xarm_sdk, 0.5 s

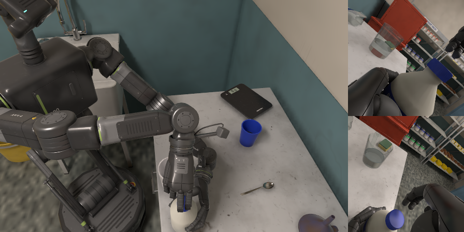R 607 9 233, -1 0 -100, 56 -83 0, 58, tips 15 10 124, 24 83 125, 6 84 125, -10 40 66, -21 39 60. L 604 -3 99, -29 -94 -17, -96 29 -1, 73, tips 17 -5 124, 22 -98 126, 5 -88 126, -12 -89 121, -28 -91 108. Camera 782 -261 880, -43 54 -72, 79 62 0
right.set_servo_cartesian([606.5, 8.5, 233.1, -179.8, 0.2, 33.7])
right.set_gripper_position(516)
right.move_thumb(15.1, 10.0, 124.3)
right.move_index(23.6, 83.1, 125.3)
right.move_middle(6.0, 83.6, 124.9)
right.move_ring(-10.0, 40.4, 66.4)
right.move_little(-21.1, 39.1, 59.6)
left.set_servo_cartesian([604.5, -2.7, 98.8, -175.1, -80.4, -112.0])
left.set_gripper_position(644)
left.move_thumb(17.3, -4.9, 124.1)
left.move_index(21.8, -97.7, 126.3)
left.move_middle(4.7, -87.6, 125.5)
left.move_ring(-12.3, -88.9, 121.4)
left.move_little(-27.8, -90.7, 108.3)

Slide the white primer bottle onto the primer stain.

right.set_servo_cartesian([606.8, 7.5, 233.8, -179.8, 0.2, 33.7])
right.set_gripper_position(520)
right.move_thumb(15.2, 10.0, 124.3)
right.move_index(23.6, 83.2, 125.3)
right.move_middle(6.0, 84.0, 125.4)
right.move_ring(-10.1, 40.0, 66.2)
right.move_little(-21.3, 39.1, 58.9)
left.set_servo_cartesian([603.8, -2.7, 89.7, -180.9, -79.8, -106.2])
left.set_gripper_position(512)
left.move_thumb(12.2, -38.0, 120.1)
left.move_index(20.4, -86.1, 128.2)
left.move_middle(4.0, -72.6, 123.3)
left.move_ring(-12.3, -84.0, 121.4)
left.move_little(-27.5, -90.4, 108.4)
